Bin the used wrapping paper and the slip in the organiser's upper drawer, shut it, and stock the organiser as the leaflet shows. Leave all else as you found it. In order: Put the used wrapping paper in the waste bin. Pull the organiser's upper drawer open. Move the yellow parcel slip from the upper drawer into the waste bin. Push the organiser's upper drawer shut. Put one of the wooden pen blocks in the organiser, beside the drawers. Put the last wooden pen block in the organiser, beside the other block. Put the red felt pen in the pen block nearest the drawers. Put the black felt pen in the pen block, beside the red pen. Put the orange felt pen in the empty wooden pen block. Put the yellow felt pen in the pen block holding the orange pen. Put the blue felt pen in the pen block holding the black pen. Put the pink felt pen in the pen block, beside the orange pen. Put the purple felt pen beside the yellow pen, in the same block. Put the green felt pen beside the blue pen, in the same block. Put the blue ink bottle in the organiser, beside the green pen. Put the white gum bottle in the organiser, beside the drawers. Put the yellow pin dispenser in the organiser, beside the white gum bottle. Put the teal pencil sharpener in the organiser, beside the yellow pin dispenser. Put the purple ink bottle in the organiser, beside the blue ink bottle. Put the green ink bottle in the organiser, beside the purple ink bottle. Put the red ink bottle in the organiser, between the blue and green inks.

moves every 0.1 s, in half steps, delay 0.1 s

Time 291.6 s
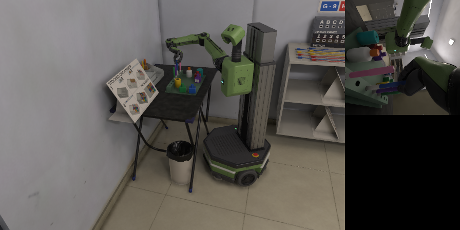C532 R496694756478561423580466450009t515535624i524558625m506561625r490541560e554666798

R503474500
Rt501509497m500497499r500501498
hold
hold
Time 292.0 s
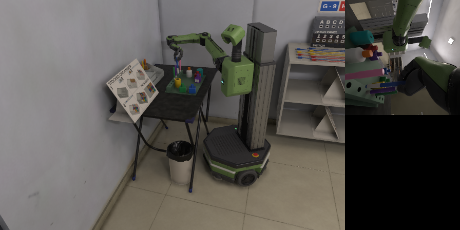C532 R496690756476560424579466449009t515535624i524558625m506560624r490542557e556666799

R500500500
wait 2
R493482500504508498500t501513496i498493498m500495498r500501500
R486466500508516496500t501514495i498492497m500494498
R477456501511524495500
